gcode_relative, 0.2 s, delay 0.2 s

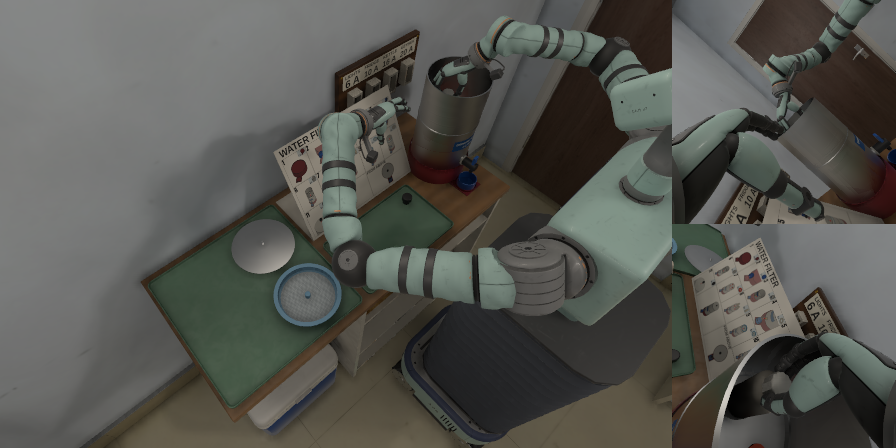R 520 -172 1116, -1 0 -100, 83 56 -1, 27, tips 13 19 105, 18 59 105, 4 59 105. L 508 61 1154, 2 -57 -82, -3 82 -57, 81, tips 13 11 103, 18 -89 104, 4 -89 105. Base. Camera 31 680 1870, 41 -37 -83, -67 -75 0

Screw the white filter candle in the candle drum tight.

T1 G91 G1 X0.2 Y-0.1 Z-0.4 A-0.4 B0.3 C-10.4 S9.5
T1 M100 (thumb) 0.0 8.3 -2.0
T1 M100 (index) -1.0 -4.4 -1.0
T1 M100 (middle) 0.1 -2.3 -1.0
